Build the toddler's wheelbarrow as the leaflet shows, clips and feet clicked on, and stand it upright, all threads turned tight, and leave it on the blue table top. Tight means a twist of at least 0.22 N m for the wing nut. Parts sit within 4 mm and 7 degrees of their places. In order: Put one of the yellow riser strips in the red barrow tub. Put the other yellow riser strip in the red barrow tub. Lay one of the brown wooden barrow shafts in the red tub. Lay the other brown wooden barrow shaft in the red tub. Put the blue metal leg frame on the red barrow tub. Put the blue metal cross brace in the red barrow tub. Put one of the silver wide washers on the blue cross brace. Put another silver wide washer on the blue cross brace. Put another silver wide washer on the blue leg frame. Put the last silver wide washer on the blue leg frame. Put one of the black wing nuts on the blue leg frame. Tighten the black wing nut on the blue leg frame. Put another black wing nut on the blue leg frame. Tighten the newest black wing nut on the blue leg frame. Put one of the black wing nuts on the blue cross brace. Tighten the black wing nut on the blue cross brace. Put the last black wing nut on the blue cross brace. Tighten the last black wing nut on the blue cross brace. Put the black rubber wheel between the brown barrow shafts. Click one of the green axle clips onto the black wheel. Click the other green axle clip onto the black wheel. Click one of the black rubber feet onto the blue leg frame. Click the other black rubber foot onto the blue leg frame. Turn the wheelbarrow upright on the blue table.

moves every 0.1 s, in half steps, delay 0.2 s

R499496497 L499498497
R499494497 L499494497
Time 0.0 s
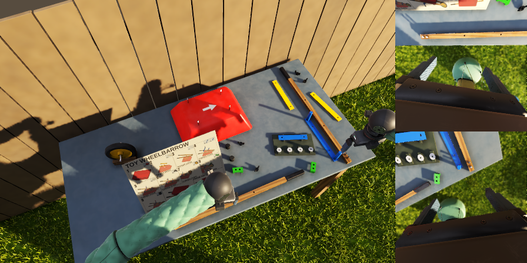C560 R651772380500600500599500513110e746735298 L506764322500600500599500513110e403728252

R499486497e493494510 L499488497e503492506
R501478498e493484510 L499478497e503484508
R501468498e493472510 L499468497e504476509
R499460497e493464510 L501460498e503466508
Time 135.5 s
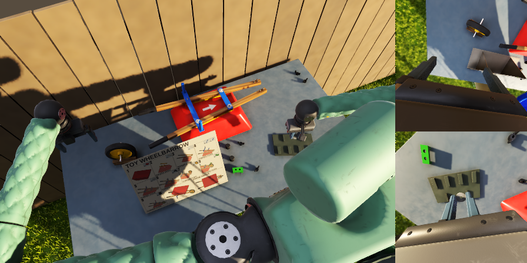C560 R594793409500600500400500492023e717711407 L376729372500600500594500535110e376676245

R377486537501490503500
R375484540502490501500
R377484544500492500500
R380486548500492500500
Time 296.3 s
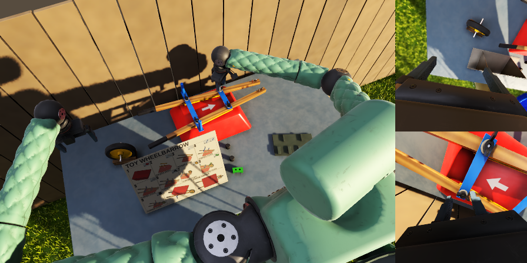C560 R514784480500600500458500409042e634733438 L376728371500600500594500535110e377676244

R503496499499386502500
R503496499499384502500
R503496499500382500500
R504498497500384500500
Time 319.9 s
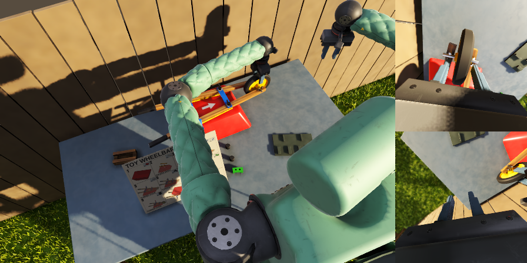C560 R628729469500600500400500507034e729696397 L561780487500600500538500407050e470700400

hold
hold
hold
R489504487500490500532 L497480496
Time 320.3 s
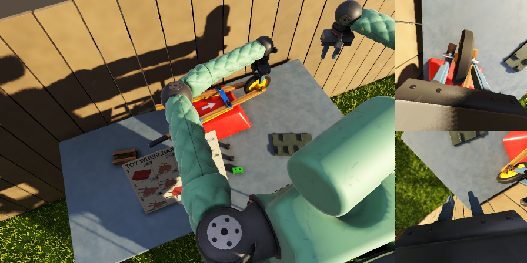C560 R628729469500600500400500507034e729696397 L561780487500600500538500407050e470700400

R476512476500478500500 L494462495
R458526460500462500500 L477436483
R442538447500448500500 L456422468
R430548436500436500500 L427430450e427466480
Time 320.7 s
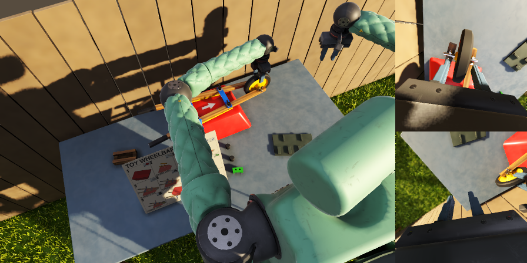C560 R626731467500600500400500500040e729696397 L561777487500600500538500407050e469699400

R427548432502432501500e472534524 L407456435e411478467
R425552429500428500500 L394466431e402484458
R427550432500430500500 L397470430e404492450
R428554431500430500500 L395472429e406488446
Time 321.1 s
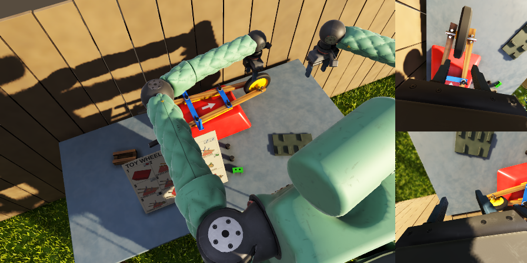C560 R613741455500600500410500457066e725702400 L547764477500600500538500407050e451691394

R430552431500430500500 L396472427
R428552431500432500500 L396472427
R425552431500430500500 L394470426
R427552432500430500500 L395472429e417488427
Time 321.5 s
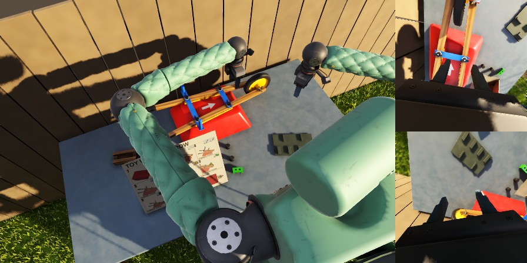C560 R598752441500600500442500418066e718710405 L526758463500600500538500407050e429687382

R425552431499430502500 L393472428e422484425
R429550433499432502500 L398472428e425484420
R430552431500432500500 L398470428e428486414
R428552431500430500500 L395470429e429484408
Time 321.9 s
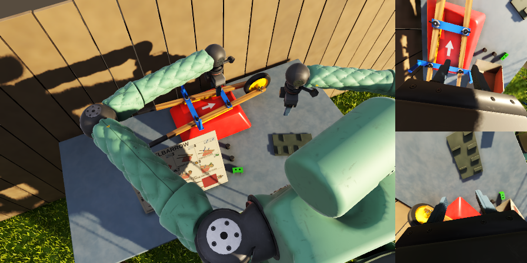C560 R582764427500600500490500400066e706721412 L504752448500600500538500407050e409684364

R426554430500430500500 L394472426
R429552433500432500500 L399472431
R427550432500430500500 L397470430
R429552433500430500500 L398474428e451486400
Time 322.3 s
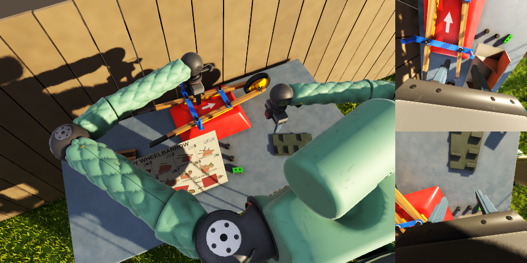C560 R567776413500600500540500408066e692733417 L482747433500600500538500407050e393680343

R429552433500430500500e413534524 L398472428e455484397
R429550433500432500500 L399470431e460488395
R427550432499430502500 L398468428e466490394
R430556431499430502500 L398472428
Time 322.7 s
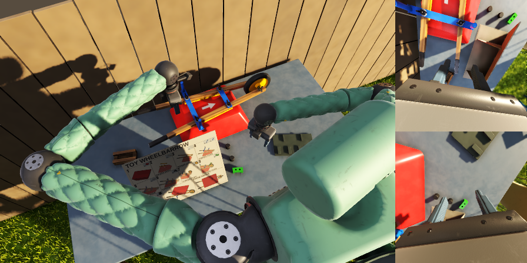C560 R552787399501600500580500440066e675742422 L461741418500600500537500407050e382677320

R434556436500434500500 L401470430
R445574446500444500500 L399472429
R461586462499460502500 L400470432
R483574480499478502500 L409470436e494494409
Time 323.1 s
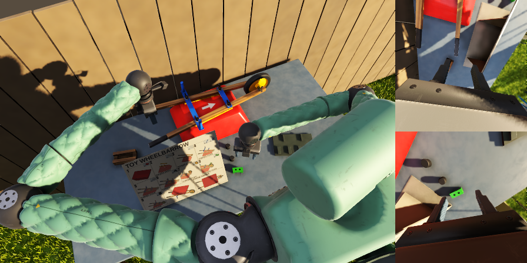C560 R537799385501600500599500486066e655748425 L439736403501600500538500407050e375675294

R497550492 L418472441e497494419
R503522499 L437478456e499498441
L461486471e501502469
R502498501 L482492486e500502491
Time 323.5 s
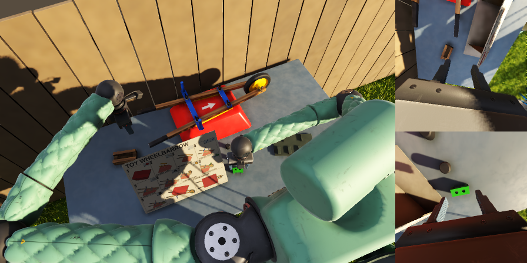C560 R531814380500600500600500506066e649753424 L418730390501600500537500407050e374674271

Le500502504
hold
hold
hold
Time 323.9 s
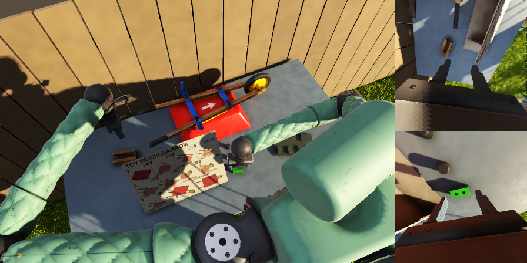C560 R531816380500600500600500506066e649753423 L413729386501600500538500407050e374674265

hold
hold
hold
L504496500
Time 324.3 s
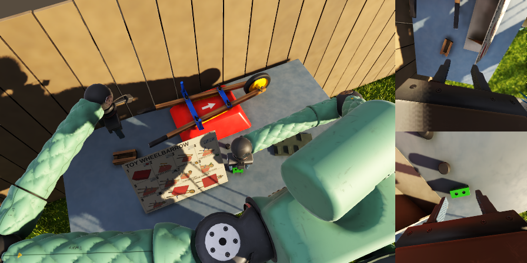C560 R531815380500600500600500506066e649753423 L413729386500600500538500407050e374674265

L506496501
hold
hold
hold
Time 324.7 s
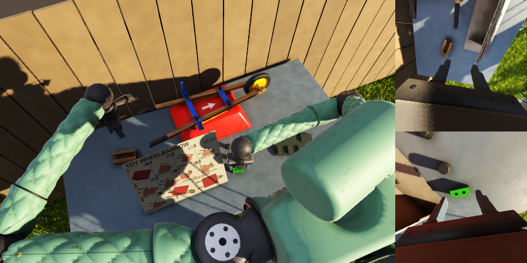C560 R531816380500600500600500506066e649753423 L413729386500600500538500407050e374674266

R500510500
R498522499502502501500
R498530499
R500532500
R501528498
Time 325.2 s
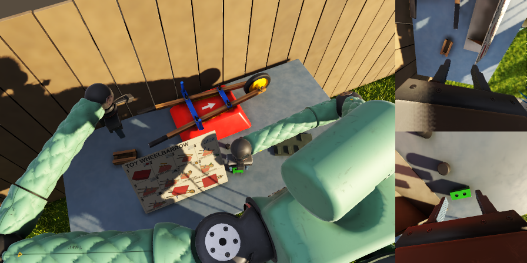C560 R531819380500600500600500505066e649754423 L413729386500600500538500407050e374674266

R501522498
R503512499
hold
hold
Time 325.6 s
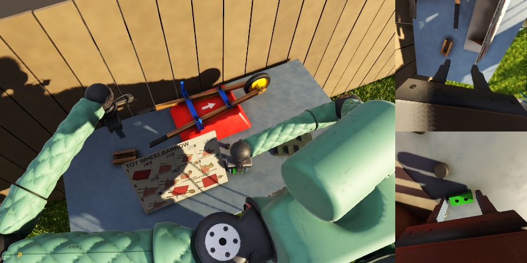C560 R530825380500600500600500505066e649756421 L413729386500600500538500407050e374674266

R501496498500500500460
R501496498500500500460
R503498499500500500460
R503498499500500500460
R503498499500500500490
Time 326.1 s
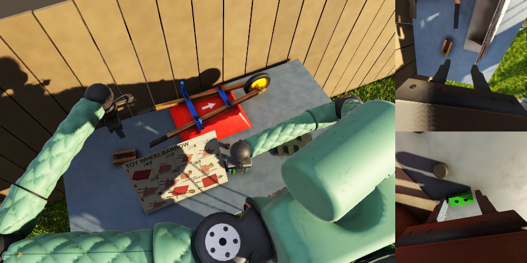C560 R530825380500600500600500505056e649757421 L413729386500600500538500407050e374674266

R503498499500500500490
R503498499500500500490
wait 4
R501482498
R503462504
R509434518500498500500
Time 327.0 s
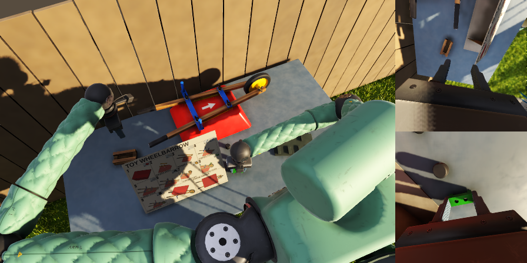C560 R531825380500600500600500505049e649757421 L413729386500600500538500407050e374674266

R516416538500494500500
R524422569500490500500
R535440593500488500500
R542450610500486500500
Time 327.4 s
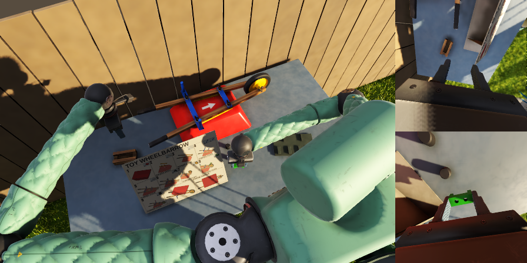C560 R532812384500600501600500507049e651750425 L413729386500600500538500407050e374674266

R542454613500486500500
R541456614500486500500
R539458611500486500500
R541458612500484500500
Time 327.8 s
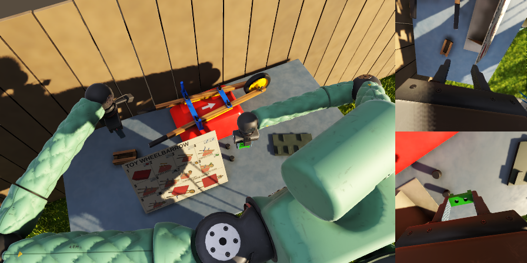C560 R539802406500600500599500516049e663735430 L413729386500600500538500407050e374674266

R542456610500484500500 L503498499
R541456612502486501500
R542458610503486499500
R542458610501486498500
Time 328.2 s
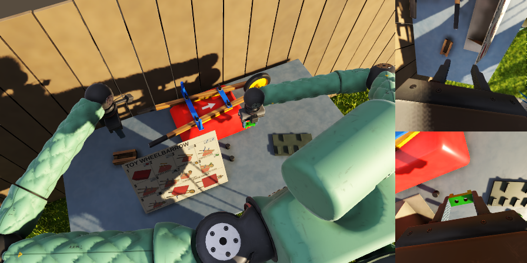C560 R547793430500600500596500528049e673723432 L413729386500600500538500407050e374674266

R541456612500486500500
R542458610500486500500
R541456612502484501500
R539460606502486501500
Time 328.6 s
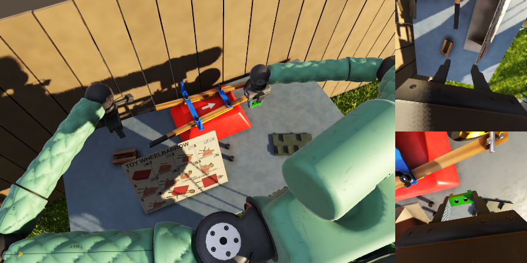C560 R555784454500600500593500537049e679714433 L413729386500600500538500407050e374674266

R537470594502488501500
R525498556501492498500
R510518523
R502520501
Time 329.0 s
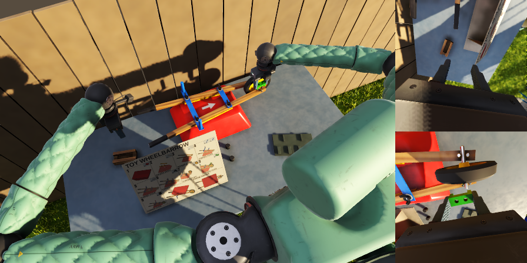C560 R563777476500600500588500547049e682707433 L413729386500600500538500407050e374674265

hold
hold
hold
hold
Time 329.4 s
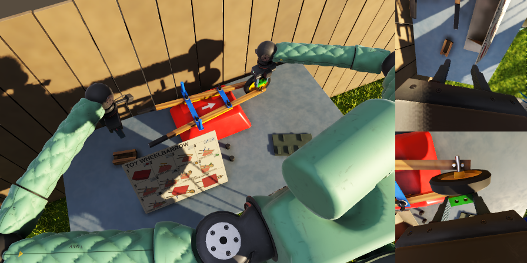C560 R564780479500600500588499548049e681708433 L413729386500600500538500407050e374674265

R504514497
R505530498
R504534497
R504532497
R504524497
